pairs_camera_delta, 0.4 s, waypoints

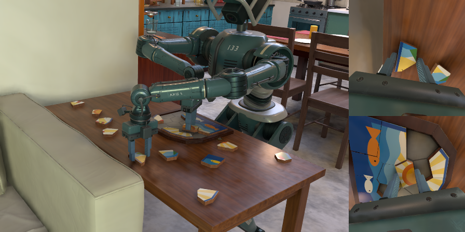R 63 35 1530, -5 94 35, -40 30 -87, 38. L -115 129 1293, -5 93 36, 80 -19 58, 50. Base. Camera 605, 5 -93 -35

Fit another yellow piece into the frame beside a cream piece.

R: position x=+0 y=-4 z=-1 grip=+14 | L: position x=+0 y=-4 z=-1 grip=-11 | base forward=+0 left=+0 turn_left=+0.0
